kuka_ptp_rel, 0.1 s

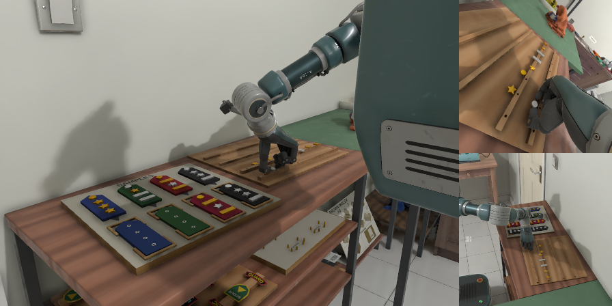R joints 99 41 -125 104 -108 93 -26, 499 -251 858, 0 0 -100, 1 -100 0, 11, tips 18 28 106, 18 63 107, 7 44 74, -10 40 66, -21 39 60. Torso joints 683. Base. Camera -37 399 1175, 70 -65 -30, -68 -73 -1

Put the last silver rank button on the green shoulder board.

GRIP(5.6)
SET_thumb({thumb_x 0.0, thumb_y 1.4, thumb_z 0.0})
SET_index({index_x 0.2, index_y -1.2, index_z 0.0})
